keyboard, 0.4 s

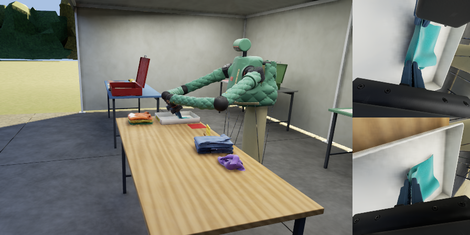R 23 596 2405, 53 85 -2, 82 -51 26, 5. L 52 595 2313, 42 85 32, 82 -51 26, 2. Base. Camera 644, 1 25 97, 100 -3 0

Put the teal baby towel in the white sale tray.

R> a16 f16 s5 i2 l4 x5 L> a16 f17 s5 i1 l4 x2
